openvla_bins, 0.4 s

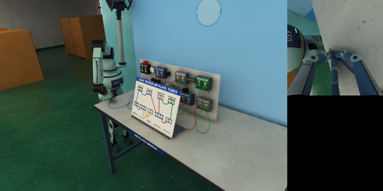R -283 27 1737, 31 35 88, -21 93 -30, 6, tips 0 -12 146, 10 2 145, -10 3 145. Base. Camera 738, -7 -91 -41

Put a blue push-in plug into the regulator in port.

128 122 125 128 128 128 0 128 128 128 128 128 128 128 128 128 128 128 128
